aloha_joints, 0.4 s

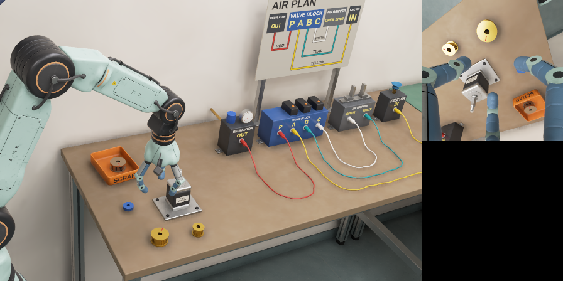R joints -7 11 106 0 54 -111, 434 59 1042, 1 1 -100, -48 88 1, 65, tips 0 -40 147, 35 20 147, -35 20 147. Torso joints 274. Base. Camera -137 -1049 2031, 45 70 -55, 87 -48 11
[-0.130, 0.192, 1.854, -0.007, 0.947, -1.943, 0.46, 0.000, -0.040, 0.147, 0.035, 0.020, 0.147, -0.035, 0.020, 0.147, 0.274, 0.000, 0.000, 0.000]

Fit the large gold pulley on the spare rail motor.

[-0.044, 0.293, 1.945, 0.001, 0.753, -2.518, 0.46, 0.000, -0.041, 0.147, 0.035, 0.020, 0.147, -0.036, 0.021, 0.147, 0.274, 0.000, 0.000, 0.000]
